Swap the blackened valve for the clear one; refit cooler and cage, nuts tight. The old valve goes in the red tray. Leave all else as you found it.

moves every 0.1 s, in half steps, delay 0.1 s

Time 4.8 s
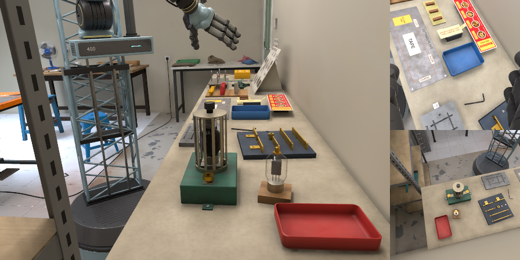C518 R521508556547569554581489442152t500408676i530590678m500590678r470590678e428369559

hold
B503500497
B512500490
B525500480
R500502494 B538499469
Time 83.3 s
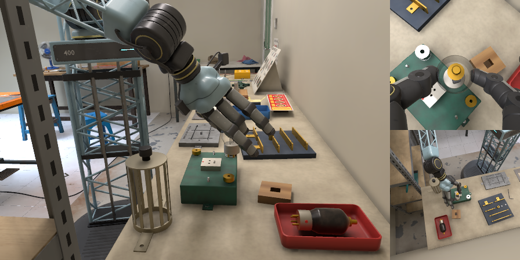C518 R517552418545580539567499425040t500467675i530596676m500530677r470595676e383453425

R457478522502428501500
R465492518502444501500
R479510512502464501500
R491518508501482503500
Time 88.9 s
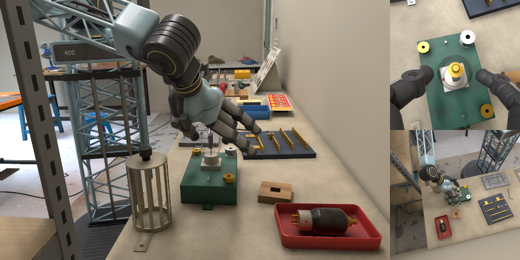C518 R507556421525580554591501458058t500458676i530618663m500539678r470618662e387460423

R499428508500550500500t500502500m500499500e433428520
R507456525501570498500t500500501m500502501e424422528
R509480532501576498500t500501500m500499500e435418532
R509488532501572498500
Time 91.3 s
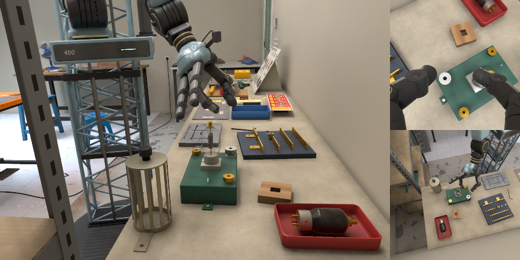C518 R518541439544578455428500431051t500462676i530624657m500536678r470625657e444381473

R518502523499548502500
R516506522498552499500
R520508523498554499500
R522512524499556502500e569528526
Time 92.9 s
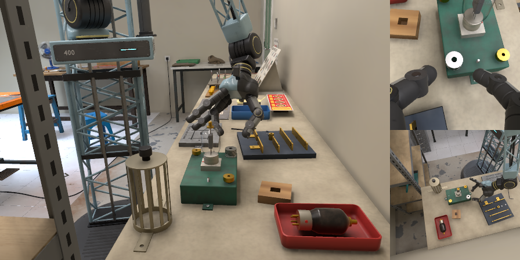C518 R526565451479577439406500533051t500462676i530624657m500536678r470625657e486410480

R495520482498500499500t500501500m500499500
R489540467t500502500m500497500
R488550460t500508499i500496503m500488498r500497502
R488544465t500503500i500500499m500498500r500499500
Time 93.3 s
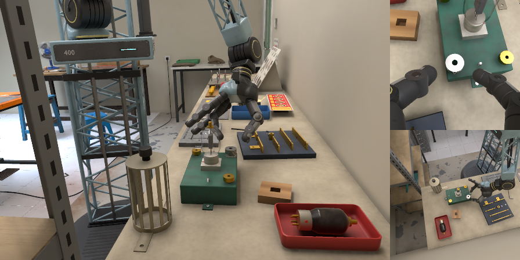C518 R525570446479576439406500533048t500463676i530624657m500534678r470625657e487415477

R492526479t500503499i500501499m500496499
Rt500500501m500503501r500502498
Rr500502499
Rt500501501m500500501
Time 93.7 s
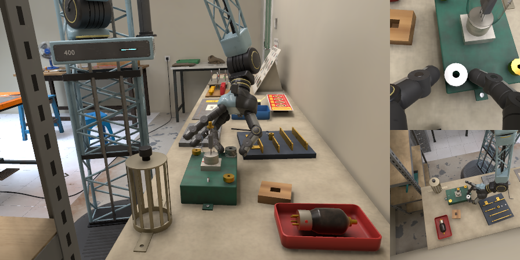C518 R524575443479576439406500533041t500466676i530625657m500530678r470624657e488418475

Rt500504500m500496500
Rt500506500m500495500
Rt500506500m500495500
Rt500506500m500495500
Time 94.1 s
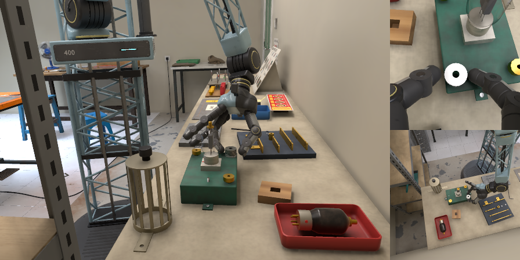C518 R524575443479576439406500533034t500470676i530625657m500527678r470625657e488418475

Rt500506500m500495500
Rt500506500m500495500
Rt500503499m500496499
Rt500509497i500495505m500485495r500497503
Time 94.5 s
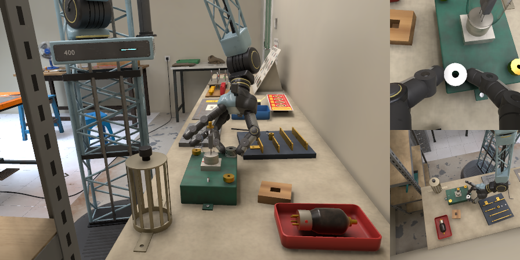C518 R524575443479576439406500533026t500475677i530625657m500525679r470625657e488418475

Rt500515494i500493506m500476490r500493506
Rt500516493i500493506m500474489r500491508
Rt500518493i500492506m500473489r500492506
Rt500517494i500492506r500492506
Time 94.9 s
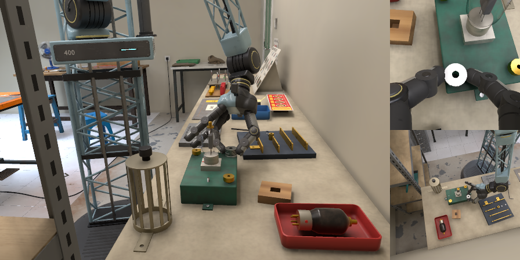C518 R524575443479576439406500533023t500476675i530618663m500523678r470618663e488418475

Ri500492506r500492506
Ri500492505r500492505
R498496499i500492505r500492505
R498478499498500499500i500493504r500496503
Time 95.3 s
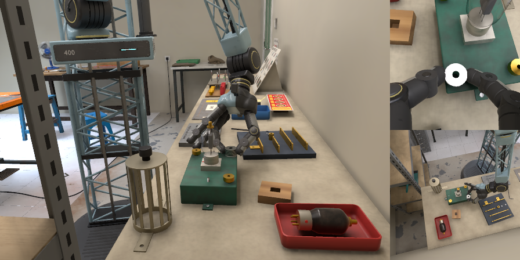C518 R524575443479576439406500533023t500476675i530608670m500523678r470608670e488418475

R499454497i500493504r500494503
R496426494i500494503r500496502
R489404488i500495502r500499500
R480394479i500496502r500498501
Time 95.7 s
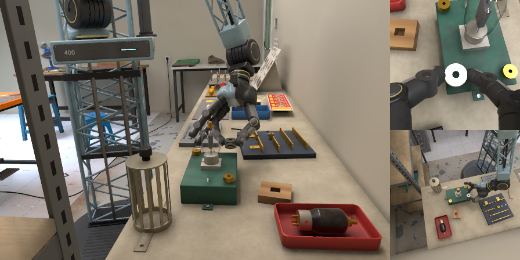C518 R523563442479576438405501533023t500476675i530600674m500523678r470602674e481406477

R467394464i500496502r500496502
R453416445
R443440436
R451466442
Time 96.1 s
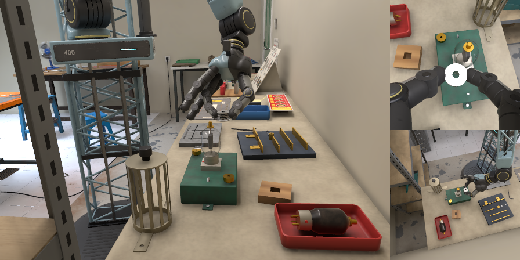C518 R515544433479576438405501533023t500476675i530596676m500523678r470599675e467392478

R465482459i500499500r500498501
R481494479500500500500
hold
R500498500
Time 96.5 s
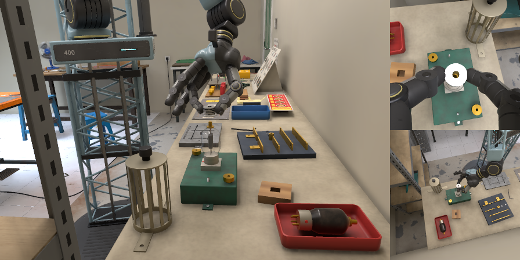C518 R509540426479576439405501533023t500476675i530595676m500523678r470597676e462389477

hold
hold
hold
R501510498
